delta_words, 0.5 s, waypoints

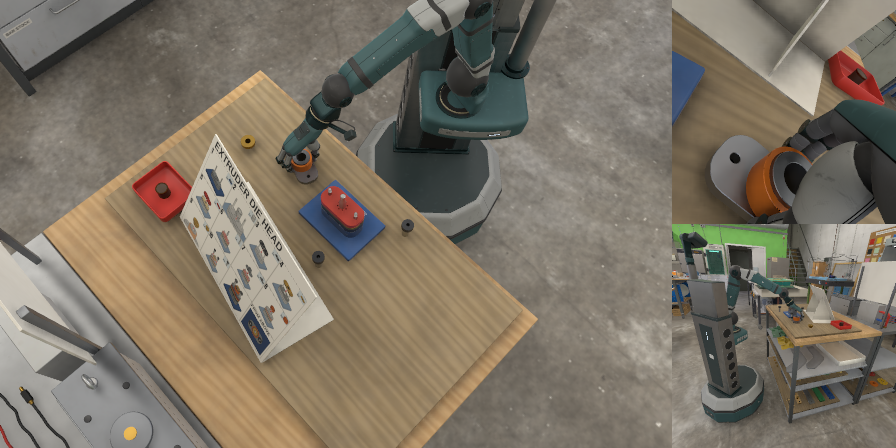R -71 1302 728, 3 100 -5, -91 1 -42, 50, tips 15 14 125, 21 79 125, 4 79 125. Base. Camera 2137, 1 92 39, 100 -1 0

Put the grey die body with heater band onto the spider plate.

R right 12 up 101 near 25 ccw 3 close 15t503536490i499475494m500487497 B500500500
